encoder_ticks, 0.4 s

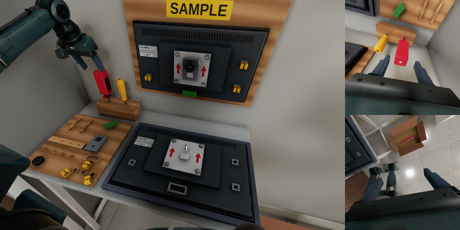R joints 106 78 -73 126 -67 114 -127, 305 -325 317, 0 0 -100, 0 -100 0, 110. L joints 84 71 -65 70 79 -87 7, 525 558 253, 34 5 -94, -16 99 -1, 65. Torso joints 394. Base. Head 24 41. Camera 106 34 530, 69 31 -66, 41 -91 0
3250,2940,1219,3479,1285,3346,600,110,2999,2855,1308,2846,2952,1056,2124,65,394,0,0,2048,2321,2517

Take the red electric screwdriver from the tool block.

3250,2939,1218,3478,1285,3346,600,110,2992,2843,1305,2831,2948,1068,2121,65,394,0,0,2048,2321,2517
